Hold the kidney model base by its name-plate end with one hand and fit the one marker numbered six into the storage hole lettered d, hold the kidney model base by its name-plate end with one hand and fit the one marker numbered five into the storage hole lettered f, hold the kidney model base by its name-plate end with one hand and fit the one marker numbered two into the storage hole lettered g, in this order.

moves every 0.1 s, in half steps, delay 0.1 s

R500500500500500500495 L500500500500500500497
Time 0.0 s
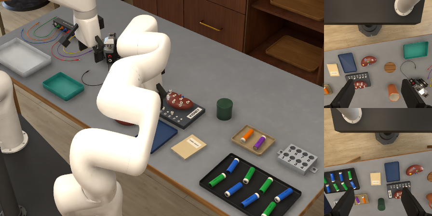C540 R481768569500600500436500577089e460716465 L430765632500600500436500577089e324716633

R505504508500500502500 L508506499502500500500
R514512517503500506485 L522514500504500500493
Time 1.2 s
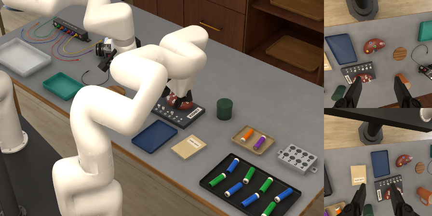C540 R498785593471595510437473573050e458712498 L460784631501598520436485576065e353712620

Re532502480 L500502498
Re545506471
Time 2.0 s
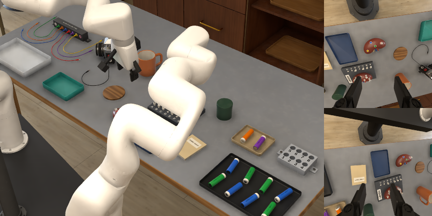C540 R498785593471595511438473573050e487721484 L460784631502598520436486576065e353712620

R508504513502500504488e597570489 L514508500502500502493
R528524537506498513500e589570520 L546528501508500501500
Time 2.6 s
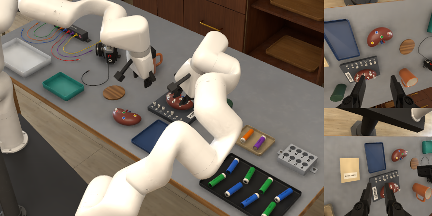C540 R507793605457589515441460570024e507738490 L475793631501596529436478574049e367714613

R554554572513498527482 L593558500518500498491
R548554571513498527500 L594558498520502498500
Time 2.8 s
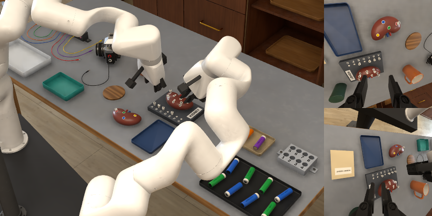C540 R512798613449584518445452568012e512746498 L484798631501594534436474572041e376718609

R541560562513498527500 L591560500520502498492
R530568549510498521500 L585560503518500496500e579572467
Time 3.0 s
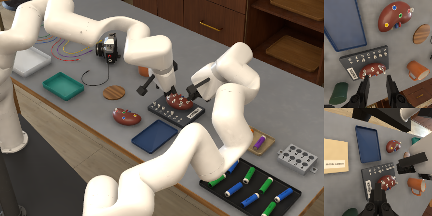C540 R517804619441578520449444565000e516754505 L493804631501591541436469571033e385724605

R516570534508498515500 L569558504516500496495
R502556520505498511500 L549548503512500497500
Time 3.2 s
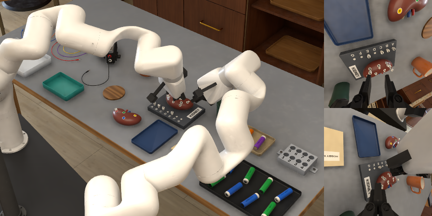C540 R519811624435573522452439563000e517762511 L501810631502589545436466569026e394731602

R501536508505500508500 L528534503508500499500
R500516502 L513516505
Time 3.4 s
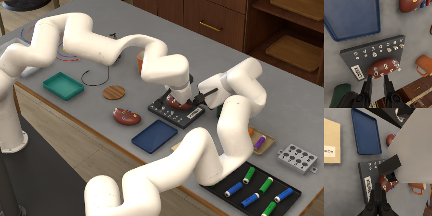C540 R519817625432570522454436562000e518767514 L505815631502587549436464568024e399737600

hold
hold
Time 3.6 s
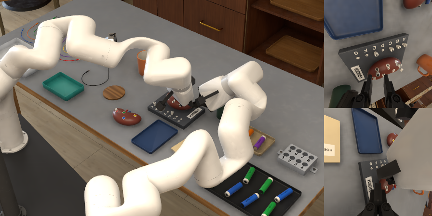C540 R519818626432569523455435561000e518769514 L506817632502587550436463567024e401739600

hold
hold
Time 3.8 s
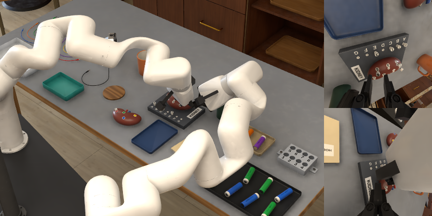C540 R519818626432569523455435561000e518769514 L506816632502587550436463567024e401739600

R500500500
R500508500
R496530502
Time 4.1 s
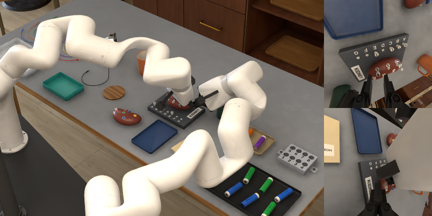C540 R519818626432569523455435561000e518769514 L506816632502587550436463567024e401739600

R494552505
R492558505
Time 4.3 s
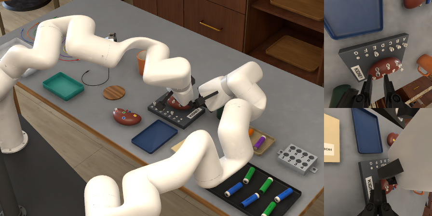C540 R519820626432569524455435561000e519769514 L506816632502587550436463567024e401739600

R494548505
R496540500
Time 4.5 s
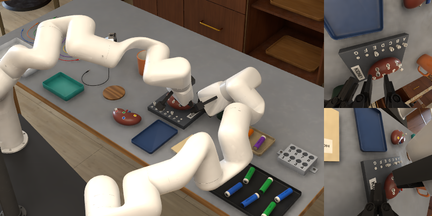C540 R518826626432569523455435561000e519772514 L506816632502587550436463567024e401739600

R498532500
R500528496
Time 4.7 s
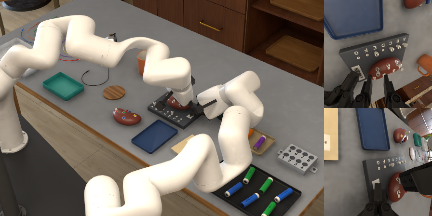C540 R518829627432569524455434560000e519774514 L506816632502587550436463567024e401739600

hold
hold
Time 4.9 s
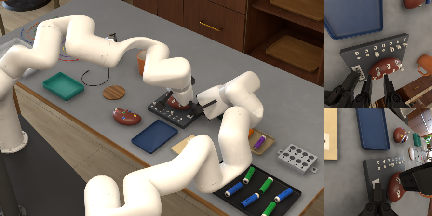C540 R518829627432569524455434560000e519774514 L506816632502587550436463567024e401739600

L501514510500500500497
R500530496 L500526518
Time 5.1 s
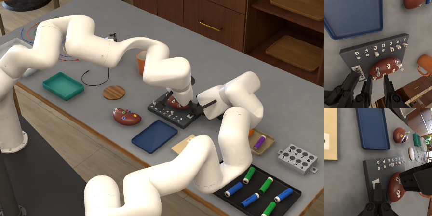C540 R518829627432569525455434560000e520774514 L506816632502587550436463567024e401739600

R500532496 L498532522500500500496
L502522514
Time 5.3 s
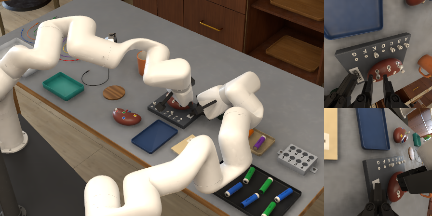C540 R518829627431569525455434560000e520774514 L506820634502587550436463567019e401740600

R500530496 L503510506
L500506504
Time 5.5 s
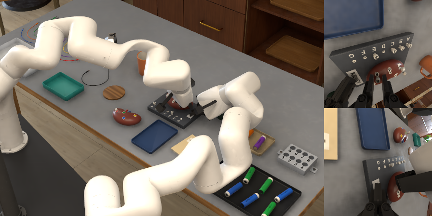C540 R518829627431568525455433560000e520774514 L506821635503587550436463567018e402740601

hold
L502500500500500500482
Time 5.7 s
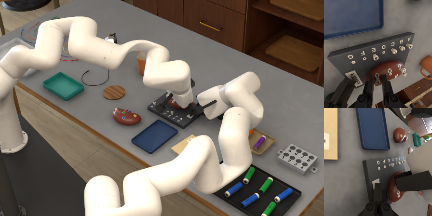C540 R518829627431568525455434560000e520774514 L506822635502587550436463567018e402740601

hold
hold
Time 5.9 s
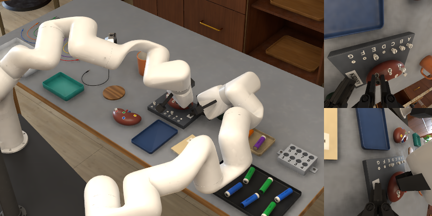C540 R518829627431568525455434560000e520774514 L506822635502587550436463567009e402740601

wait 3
L500496498
L502492496
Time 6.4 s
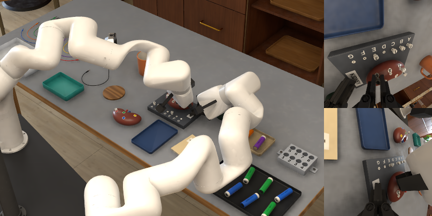C540 R518829627431568525455434560000e520774514 L506822635502587550436463567008e402740601

L501484492
L501478488
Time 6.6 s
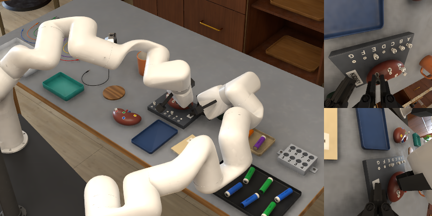C540 R518829627431568525455434560000e520774514 L506821635502587550436463567008e402740601

L500472484
L496476486498500498500
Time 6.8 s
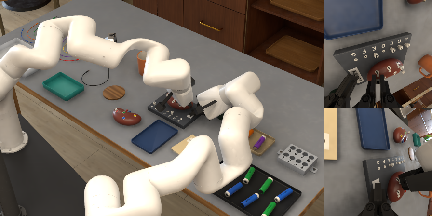C540 R518829627431568525455434560000e520774514 L506818633503587550436463567008e401740601

L487490495486496500500
L476500503472492501500
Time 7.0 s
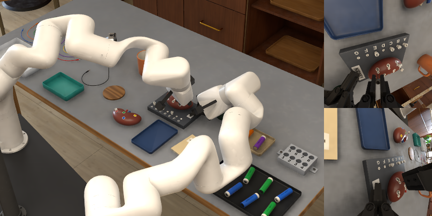C540 R518829627431568525455433560000e520774514 L506816632503587549436465568008e400738601

L471506511464490502500
L469508508462492500500
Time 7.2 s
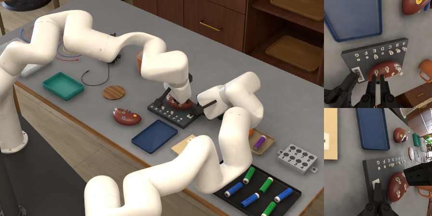C540 R518829627431568525455433560000e520774514 L503816632501592539433471569008e399736603

L468508506462492498500
L466510506460490498500
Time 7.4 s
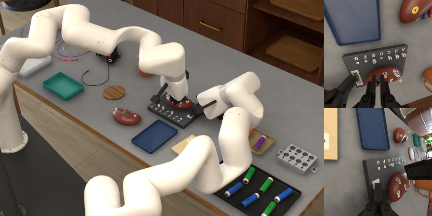C540 R518829627431568525455433560000e520774514 L500817633501596528432480570008e397733607

L469512510460490500500
L473514509462490500500
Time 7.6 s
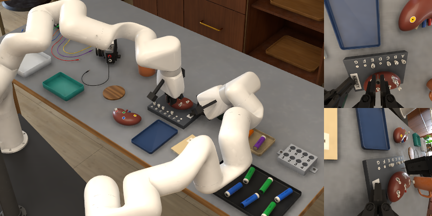C540 R518829627431568525455433560000e520774514 L497818633500599515429490570008e395730610

L480522504474494501500
L488528503e500500504
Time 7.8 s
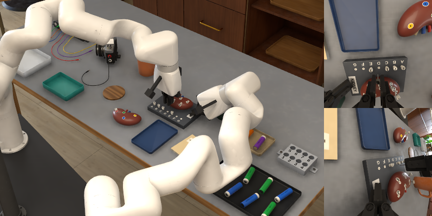C540 R518829627431568525455433560000e520774514 L494819634500600503427498568008e393729614

L496524500
hold
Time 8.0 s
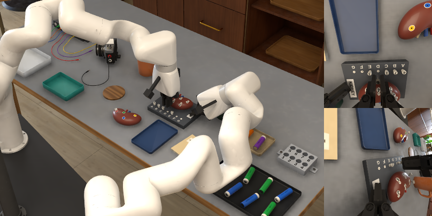C540 R518829627431568525455433560000e520774514 L493823634499600500427500568008e394729615

hold
hold
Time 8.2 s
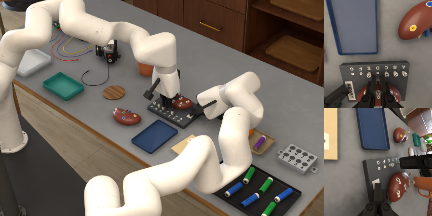C540 R518829627431568525455434560000e520774514 L493823634500600500427500568008e394729615

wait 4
L502506500
L502510500
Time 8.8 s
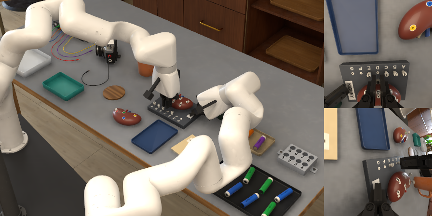C540 R518829627431568525455434560000e520774514 L493823634500600500427500568008e393729615

L500514500
L500510500
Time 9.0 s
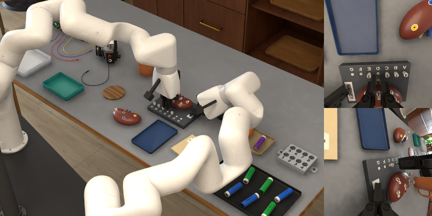C540 R518829627431568525455434560000e520774514 L494824634500600500427500568008e394730615

L500510500
L500510500
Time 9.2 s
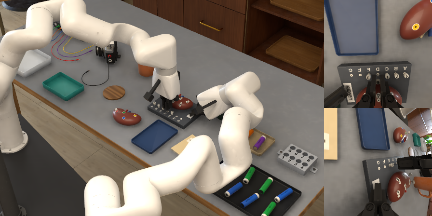C540 R518829627431568525455434560000e520774514 L493825634500600500427500568008e394730615

hold
hold
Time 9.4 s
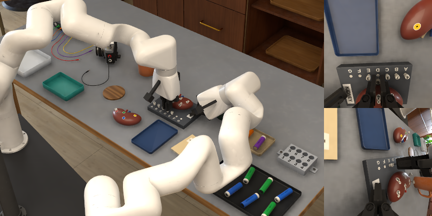C540 R518829627431568525455434560000e520774514 L493825634500600500427500568008e394730615

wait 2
L500506500
L500510500
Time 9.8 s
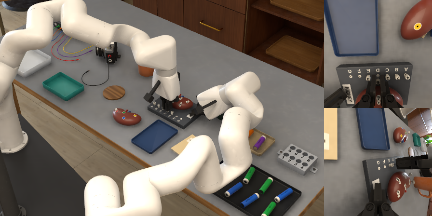C540 R518829627431568525455434560000e520774514 L493825634500600500427500568008e394730615

L500514500
L500514500
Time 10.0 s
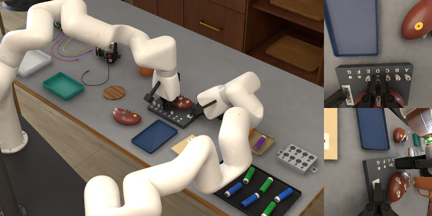C540 R518829627431568525455434560000e520774514 L493826634500600500427500568008e395730615

L498514500
L498516500
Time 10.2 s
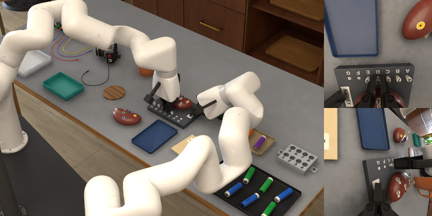C540 R518829627431568525455434560000e520774514 L493827634500600500427500568008e395730615

hold
hold
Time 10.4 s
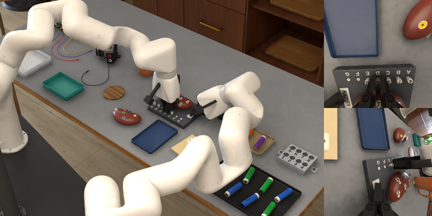C540 R518829627431568525455434560000e520774514 L493828634500600500427500568008e395730615

L498508500
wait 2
L500506500
L500502500500500500510
L500502500500500500505
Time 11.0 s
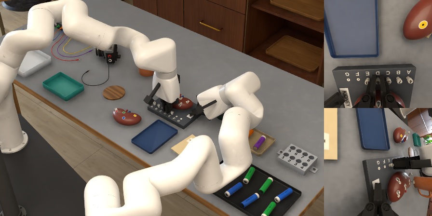C540 R518829627431568525455434560000e520774514 L493828634500600500427500568009e395731615

hold
hold
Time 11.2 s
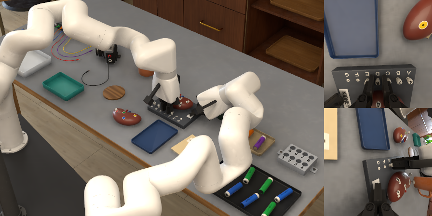C540 R518829627431568525455434560000e520774514 L493828634500600500427500568018e395730615

L502496502
L502480502
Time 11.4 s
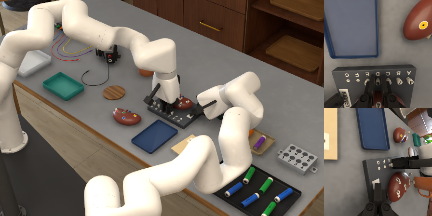C540 R518829627431568525455434560000e520774514 L493829634500600500427500568014e395730615

L503462506498498498504
L502446520487494493500
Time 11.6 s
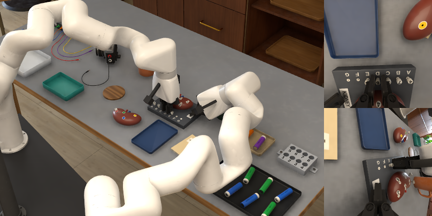C540 R518829627431568525455433560000e520774514 L493828634500600500427500568014e395730615

L500444538477488491503
L502452556472484487500
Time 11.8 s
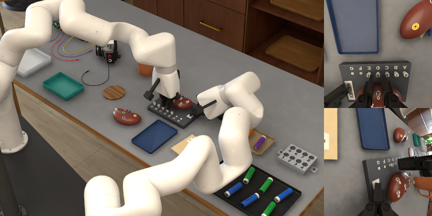C540 R518829627431568525455433560000e520774514 L494822635502600497426503567018e393728616

L505464564470484485503
L506486572472486487500
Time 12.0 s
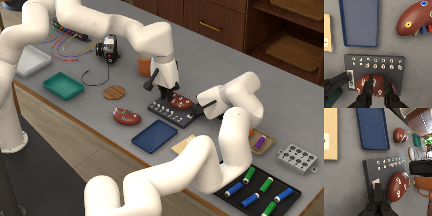C540 R518829627431568525455433560000e520774514 L494817640507599489423513562020e391727620

L505500580474486487500
L504506570479488490500
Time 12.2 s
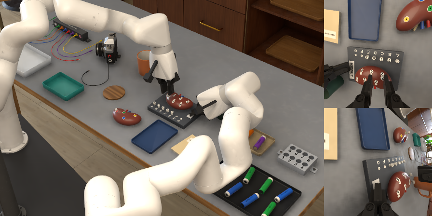C540 R518829627431568525455433560000e520774514 L494815649514597478420524555023e391727626

L503510548483492492500
L504504522
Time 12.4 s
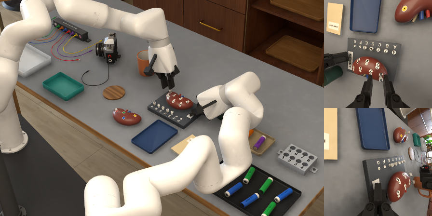C540 R518829627431568525455434560000e520774514 L494816656517594472419530550023e391728629

L501502510
hold
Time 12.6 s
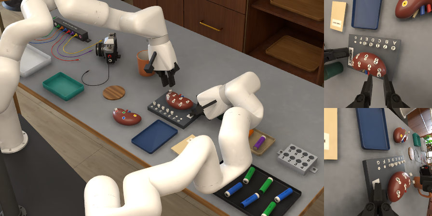C540 R518829627431568525455434560000e520774514 L495816657519593470419532549023e391729630

hold
L504516498e509506493
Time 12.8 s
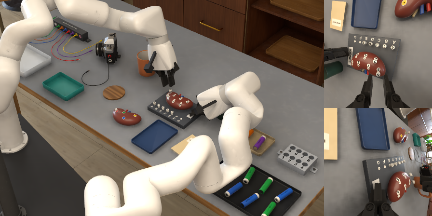C540 R518829627431568525455434560000e520774514 L495816657519593470419532549023e391729630

L507528493500500500495
L507534489
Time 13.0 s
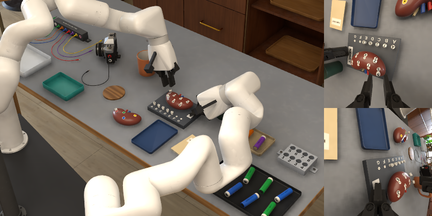C540 R518829627431568525455434560000e520774514 L495817657519593470419533549023e392729630

L505524493
L504512498
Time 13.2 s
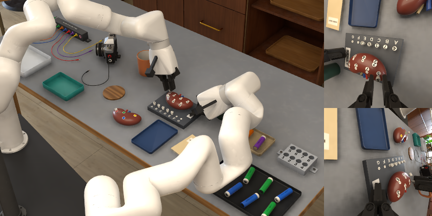C540 R518829627431568525455434560000e520774514 L496821656519593470419533549018e393730629

hold
L502500500
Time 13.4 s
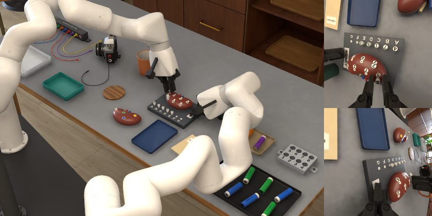C540 R518829627431568525455433560000e520774514 L496822656519593470419532549018e394731629

L500498500500500500482
hold
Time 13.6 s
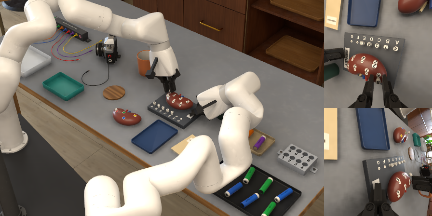C540 R518829627431568525455433560000e520774514 L496822656519593470419532549016e394731629

hold
hold
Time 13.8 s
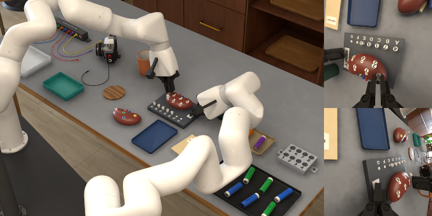C540 R518829627431568525455433560000e520774514 L496822656519593470419532549009e394731629

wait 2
L500496502
L500492504
L499482506
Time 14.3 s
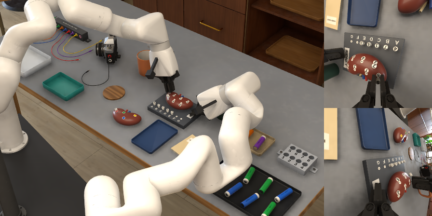C540 R518829627431568525455433560000e520774514 L496822656519593470419532549008e394730629

L495476509
L495470511
